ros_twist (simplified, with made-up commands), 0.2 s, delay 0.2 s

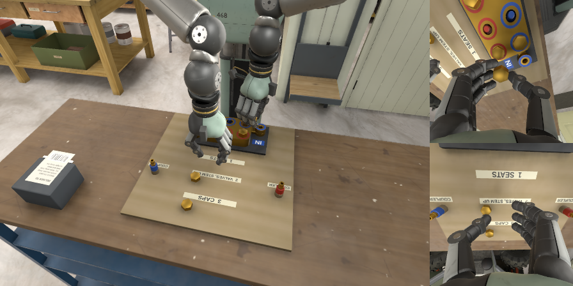R 569 8 110, 0 3 -100, -10 99 3, 37, tips 0 -28 145, 23 27 146, 0 27 147, -23 26 147. L 419 103 131, 5 -3 -100, -87 49 -5, 23, tips 0 20 145, 23 -15 145, 0 -21 147, -23 -16 145. Base. Camera 1013 140 618, -68 -18 -71, -24 97 -2

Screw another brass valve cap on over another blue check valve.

right_twist: {linear: {x: 0.199, y: -0.063, z: -0.051}, angular: {x: 0.04, y: 0.00, z: -0.23}}
right_gripper: {position: 0.038}
right_thumb: {thumb_x: 0.000, thumb_y: 0.000, thumb_z: 0.000}
right_index: {index_x: 0.000, index_y: 0.000, index_z: 0.000}
right_middle: {middle_x: 0.000, middle_y: 0.000, middle_z: 0.000}
right_ring: {ring_x: 0.000, ring_y: 0.000, ring_z: 0.000}
left_twist: {linear: {x: 0.000, y: -0.139, z: -0.074}, angular: {x: 0.00, y: 0.00, z: 0.00}}
left_gripper: {position: 0.008}
left_thumb: {thumb_x: 0.000, thumb_y: 0.000, thumb_z: 0.000}
left_index: {index_x: 0.000, index_y: 0.000, index_z: 0.000}
left_middle: {middle_x: 0.000, middle_y: 0.000, middle_z: 0.000}
left_ring: {ring_x: 0.000, ring_y: 0.000, ring_z: 0.000}
cmd_vel: {linear: {x: 0.000, y: 0.000}, angular: {z: 0.00}}
